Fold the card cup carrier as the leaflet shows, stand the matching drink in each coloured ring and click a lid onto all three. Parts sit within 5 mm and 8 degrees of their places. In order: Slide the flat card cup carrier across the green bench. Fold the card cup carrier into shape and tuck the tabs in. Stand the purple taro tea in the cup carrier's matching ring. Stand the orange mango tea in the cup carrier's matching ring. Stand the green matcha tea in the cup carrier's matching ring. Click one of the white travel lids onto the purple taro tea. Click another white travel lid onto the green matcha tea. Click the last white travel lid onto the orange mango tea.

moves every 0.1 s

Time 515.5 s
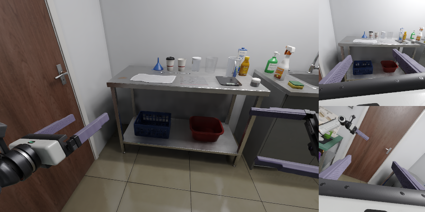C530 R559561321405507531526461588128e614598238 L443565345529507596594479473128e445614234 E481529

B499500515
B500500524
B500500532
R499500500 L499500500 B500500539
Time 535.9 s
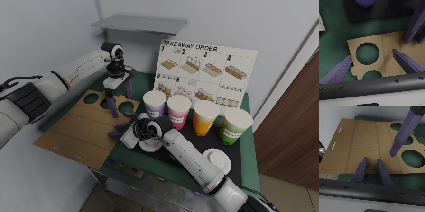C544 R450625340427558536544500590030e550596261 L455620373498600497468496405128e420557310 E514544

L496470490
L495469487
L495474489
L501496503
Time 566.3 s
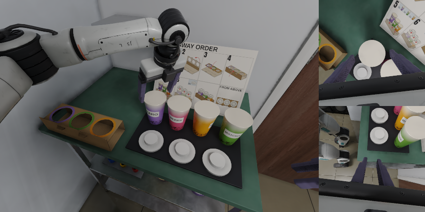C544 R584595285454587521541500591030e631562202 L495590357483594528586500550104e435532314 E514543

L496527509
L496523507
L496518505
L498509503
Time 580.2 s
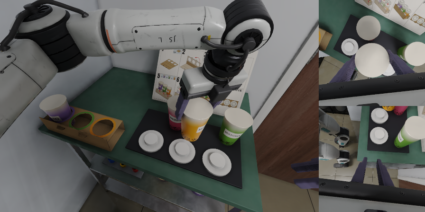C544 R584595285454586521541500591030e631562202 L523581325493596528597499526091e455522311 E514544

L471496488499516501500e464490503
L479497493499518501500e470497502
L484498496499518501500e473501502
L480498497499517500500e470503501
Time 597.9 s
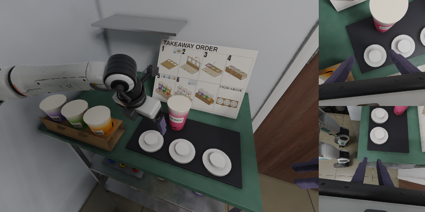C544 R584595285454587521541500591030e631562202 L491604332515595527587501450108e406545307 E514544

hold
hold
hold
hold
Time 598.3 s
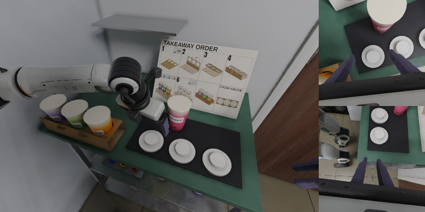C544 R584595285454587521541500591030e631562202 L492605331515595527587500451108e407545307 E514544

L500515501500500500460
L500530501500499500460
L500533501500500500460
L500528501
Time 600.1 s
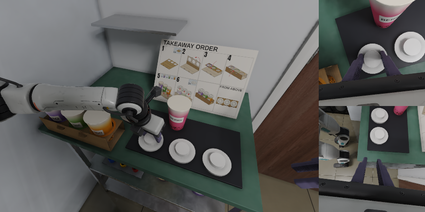C544 R584594285454587521541500591030e631562202 L492620332515595527587500451054e407552306 E514544

L500471500
L500469500
L500475500
hold
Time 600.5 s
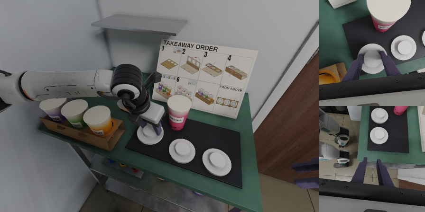C544 R584594285454587521541500591030e631562202 L492608332515595527587500451054e407547307 E514544

L500498500
hold
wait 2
L489485502500496500500
L476469505500491500500
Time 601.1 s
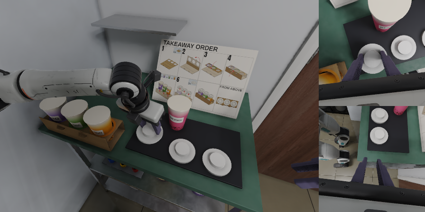C544 R584594285454587521541500591030e631562202 L490606332514595528588501453054e406545306 E514544

L469461507500489500500
L467461507500489500500e479480489
Re500499500 L465463507499488500500e478480487
L461466508499488500500
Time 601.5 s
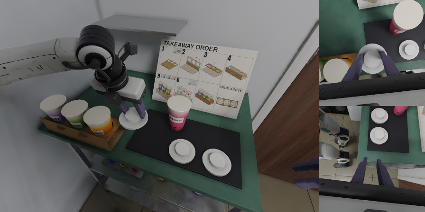C544 R584595285454586521541500591030e631562202 L476589335510595529595500469054e396537301 E514544

L457473509500488501500
L454479510500488501500
L451487510500486501500
L448493510500485500500
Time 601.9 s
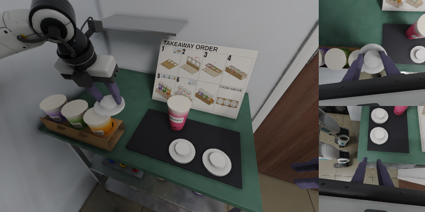C544 R584595285454586521541500591030e631562202 L455579339504595530599500488054e385534292 E514544

L448499511500486500500
L448504511500487501500
L449506511500487501500
L450506510500488500500
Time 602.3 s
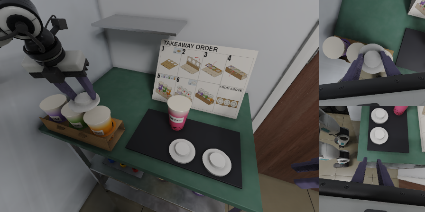C544 R584595285454586521541500591030e631562202 L432580343497595530600500509054e375536280 E514544

L453505509501489500500
L457505508501490501500
L464504507500492501500
L472503506500493500500
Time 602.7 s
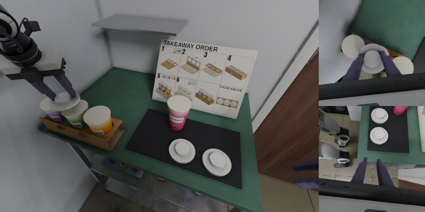C544 R584595285454587521541500591030e631562202 L413582347493595530597500524054e371537272 E514543

L484501503
L495500501500499501500
hold
hold
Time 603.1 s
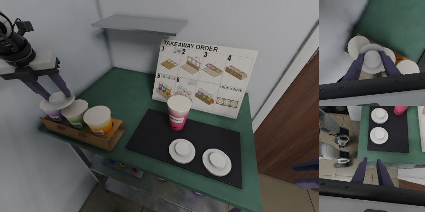C544 R584595285454587521541500591030e631562202 L409583347491595530596500527054e370537270 E514543

L487500507
L474500514
L470502517
L473505515
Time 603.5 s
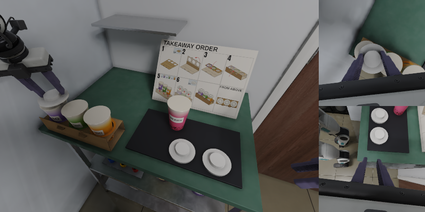C544 R584595285454587521541500591030e631562202 L400583352492595529596500527054e370537270 E514544

L482511510
L491517505
L496516502
L499513500
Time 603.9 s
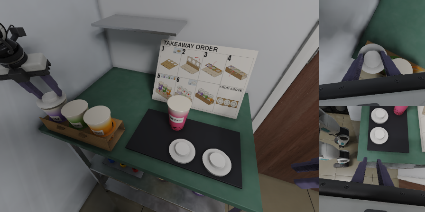C544 R584595285454587521541500591030e631562202 L395589355491595529596500527054e369538269 E514544

L500510500
L501508500
L501508500
L501510500
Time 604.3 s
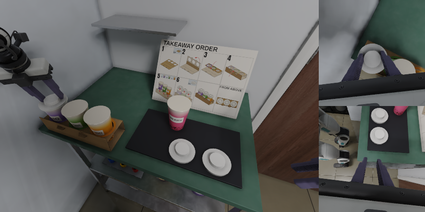C544 R584595285454586521541500591030e631562202 L395592356491595530596501527054e369538268 E514544

L500513500
L500515500
L500515500499500499500
hold
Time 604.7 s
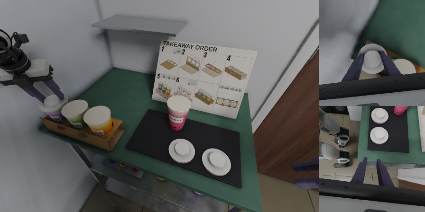C544 R584595285454586521541500591030e630562203 L395592356491595531596500527054e368539268 E514543

hold
L501507500
L501500501
L501497501
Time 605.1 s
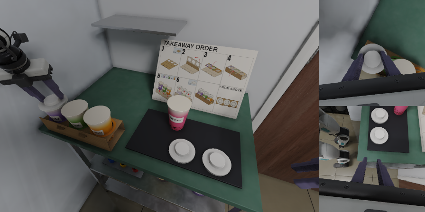C544 R584595285454587521541500591030e631562202 L395592355491595530596500527054e369538268 E514544

L501495501
L501495501
hold
hold
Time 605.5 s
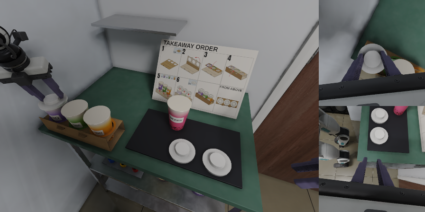C544 R584594285454587521541500591030e631562202 L395591355492595530596500527054e369538268 E514544

L500500500500500500522
L500501500
L500501499
L501497499
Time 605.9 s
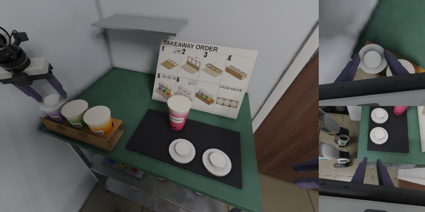C544 R584595285454587521541500591030e631562202 L395592356492595530596500527076e369538268 E514544

L506484498
Re500500500 L514470496500501500500e503493506
L528475492500504500500
L542487488500508500500
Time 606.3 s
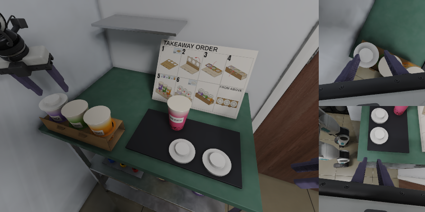C544 R584595285454587521541500591030e631562202 L404582353493595530597500523076e370536271 E514543

L549496486499510500500
L550497486499509500500
L551498486500509500500
L551498485500509500500
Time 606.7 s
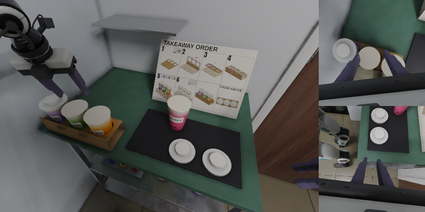C544 R584595285454587521541500591030e631562202 L427580347497595531600500509076e374536277 E514544

L551499485499508500500e515496522
L550501486499508500500e518495524
L550503487500508499500
L550506486500508499500
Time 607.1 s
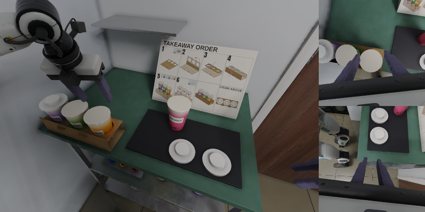C544 R584595285454587521541500591030e631562202 L449582341501595531600500497076e381535288 E514544

L550509486499509500500
L550511486499510500500
L549513486500510499500
L548515486500510499500e530501521
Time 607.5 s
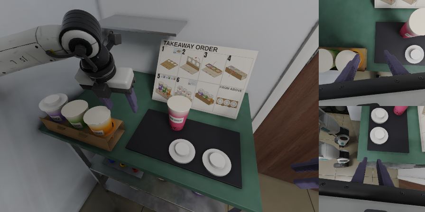C544 R584595285454587521541500591030e631562202 L471587335505595530598501482076e394537299 E514544

L548517486500510500500
L548517487500509500500
L547518487500509499500
L547518486500509499500
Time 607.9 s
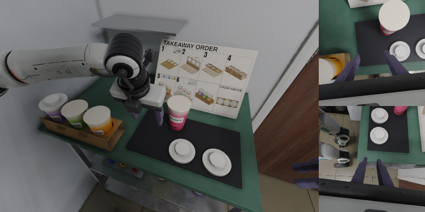C544 R584595285454587521541500591030e631562202 L492594329509595529595501469076e409538308 E514544

L547517486500509499500
L547517487500509499500
L543516488500508500500
L539514488500507500500
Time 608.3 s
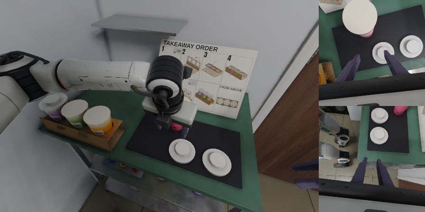C544 R584595285454587521541500591030e631562202 L512602323512595527590501457076e427542313 E514544

L533512490500506499500
L526510492500505499500
L515505496500503499500
hold
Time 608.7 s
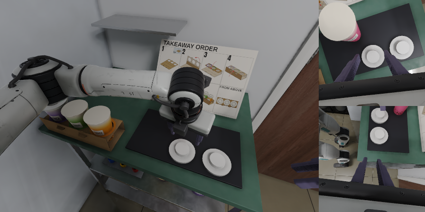C544 R584595285454587521541500591030e631562202 L521605321514595526588500452076e437545314 E514544

hold
hold
hold
L500515501500500500491
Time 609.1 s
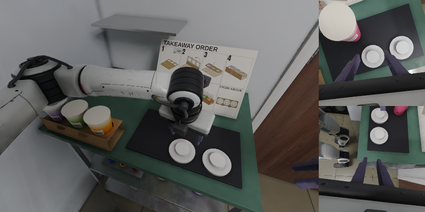C544 R584595285454587521541500591030e631562202 L521605321515595527587500452076e437545314 E514544

L500530501e498511499
L500533501
L500528501
L500522500
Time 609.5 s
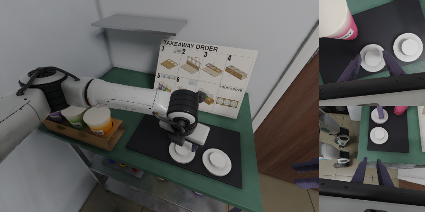C544 R584594285454587521541500591030e631562202 L521619321514595526588500452067e437550313 E514543

L500516500
L499509500
L500503500
hold
hold
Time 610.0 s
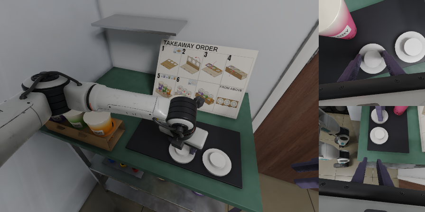C544 R584594285454587521541500591030e631562202 L521622321515595526587500452067e437553313 E514544

L500500500500500500483
hold
hold
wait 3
L500497500500500500495
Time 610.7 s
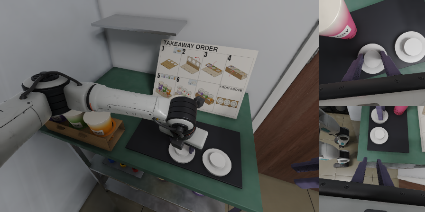C544 R584594285454587521541500591030e631562202 L521622321514595526587500452054e437553313 E514544

L500487500
L500476500
L500470500
L500470500
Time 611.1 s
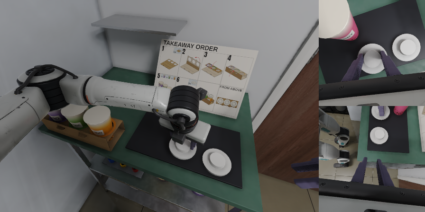C544 R584594285454587521541500591030e631562202 L521613321515595527587500451054e437548314 E514544

L499482500
L500494500
hold
hold
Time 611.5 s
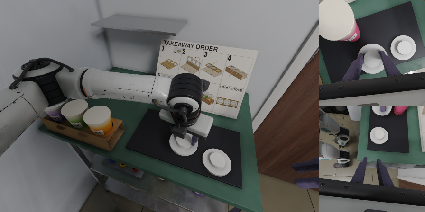C544 R584594285454587521541500591030e631562202 L521608321514595526587500452054e437546314 E514544

L483491503500498500500
L465481505500496500500
L456475506500495500500
L454475507500495501500
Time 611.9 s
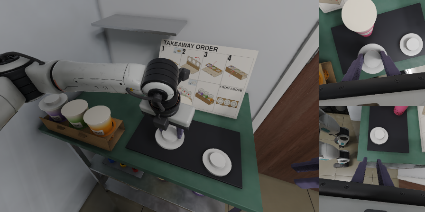C544 R584594285454586521541500591030e631562202 L506600323513595528590500457054e425543313 E514544

L453476507499495501500
L452476507499494500500
L451478507500494500500e457488483
L451481507500495501500e458488479
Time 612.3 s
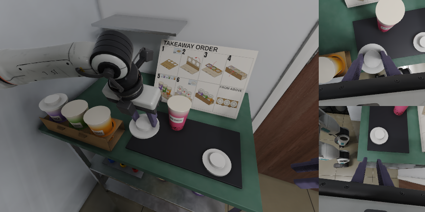C544 R584595285454586521541500591030e631562202 L485590326511595529593500464054e406538306 E514544

L450485507499495501500
L449488508499494501500
L448491508500494501500
L447493508500494501500
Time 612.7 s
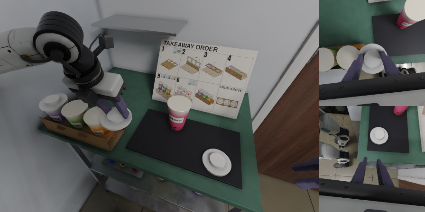C544 R584595285454586521541500591030e631562202 L462585329508595529596500472054e387536294 E514544

L447495507500494500500
L448497508500494500500
L451498507500495501500
L456498507500495501500
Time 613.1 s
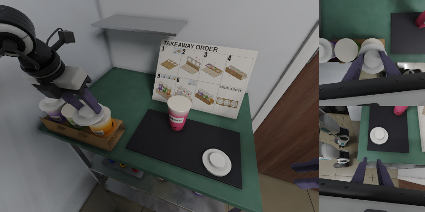C544 R584595285454586521541500591030e631562202 L440584332506595529598500480054e374537277 E514544

L463498506500496501500
L470498504500497500500
L483499502
hold
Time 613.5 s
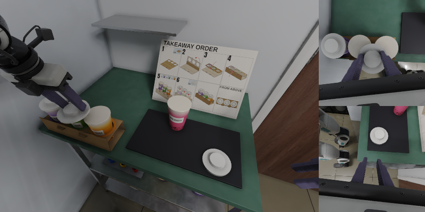C544 R584595285454587521541500591030e631562202 L429583334505595530599500484054e369537268 E514543

hold
hold
hold
hold
L492500513
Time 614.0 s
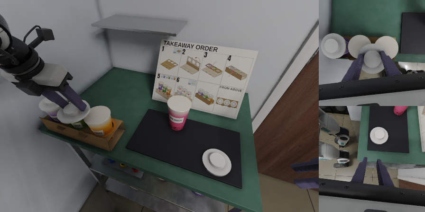C544 R584595285454587521541500591030e631562202 L429583334505595530599500484054e369537268 E514544

L484500526
L482502529
L483505525
L488511517
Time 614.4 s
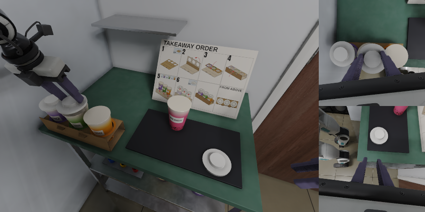C544 R584595285454587521541500591030e631562202 L422584345505596529599499484054e370537271 E514544

L494517509
L498516503
L499513501
L500510500
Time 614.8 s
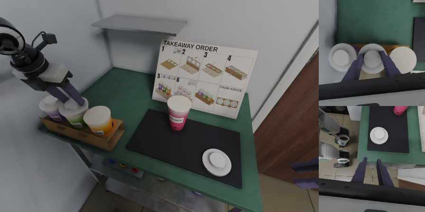C544 R584595285454587521541500591030e631562202 L420591347505595530599500484054e370538270 E514544

L500509499
L500508500
L500510500
L500513500
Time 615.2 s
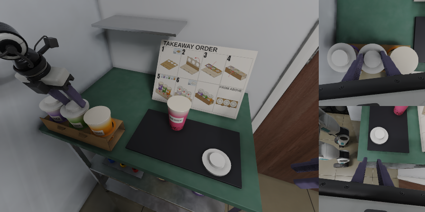C544 R584595285454586521541500591030e630562203 L420592348505595531599500484054e369539270 E514543

L500515500
L500516500
hold
hold
L500507500
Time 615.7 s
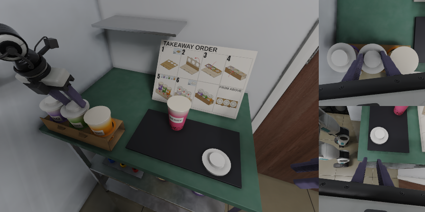C544 R584595285454586521541500591030e630562203 L420593348505595531599500484054e369539270 E514544

L500500500
L500497500499500500500
L500496500
L500495500
